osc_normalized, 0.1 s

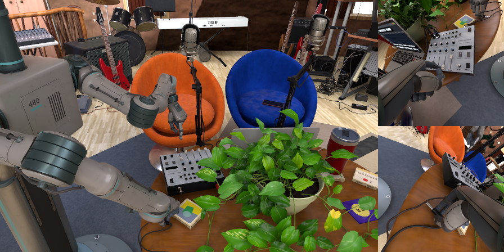R 446 53 15, 3 0 -100, -11 99 0, 8, tips 15 34 121, 23 59 122, 6 56 123, -8 29 71, -16 30 61. L 327 454 131, -28 1 -96, -91 30 27, 0, tips 32 -78 95, 29 -110 116, 6 -29 74, -8 -26 69, -19 -29 64. Camera 718 -512 797, -26 81 -53, 95 31 0

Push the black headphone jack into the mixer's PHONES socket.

[0.000, 0.000, 0.026, 0.000, 0.000, 0.000, 1.00, 0.000, 0.000, 0.000, 0.000, 0.000, 0.000, 0.000, 0.000, 0.000, 0.000, -0.002, -0.007, 0.000, 0.000, 0.000, 0.000, 0.000, 0.000, 0.000, 0.000, 0.000, 1.00, 0.000, 0.000, 0.000, 0.000, 0.000, 0.000, 0.000, 0.000, 0.000, 0.000, 0.000, 0.000, 0.000, 0.000, 0.000]
